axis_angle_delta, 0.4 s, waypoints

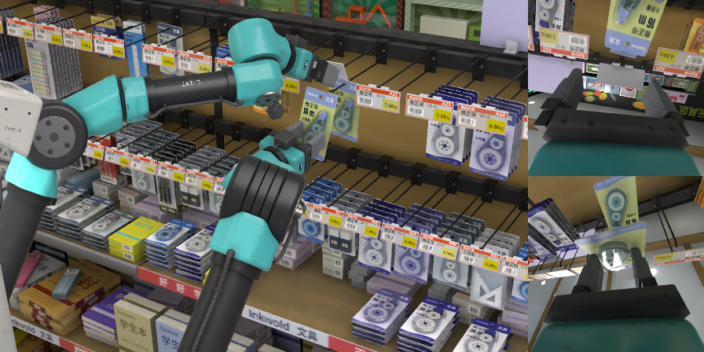R 760 -11 460, 98 -10 18, 7 98 17, 46. L 754 -22 604, 86 -7 -50, 8 100 0, 94. Camera -614 -926 1187, 72 54 -44, 59 -81 -3

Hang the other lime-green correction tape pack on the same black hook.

right position: 1.6 -0.1 0.6; rotation: -0.08 0.81 0.58 0.3; gripper: 4.0
left position: 0.0 0.1 0.0; rotation: 0.35 0.94 0.02 0.8
